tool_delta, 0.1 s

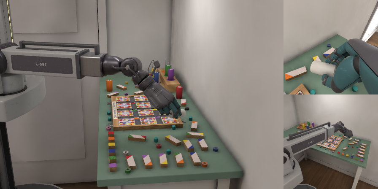R 121 466 1111, 45 85 27, 51 0 -86, 25, tips 15 28 121, 24 67 123, 6 68 122, -8 29 65, -17 31 56. Base. Camera 557, 0 34 94, 100 0 0

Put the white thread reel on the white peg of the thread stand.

R498499500499483500485t502516495i499492498m500492497r500500498l500500501 B500500500
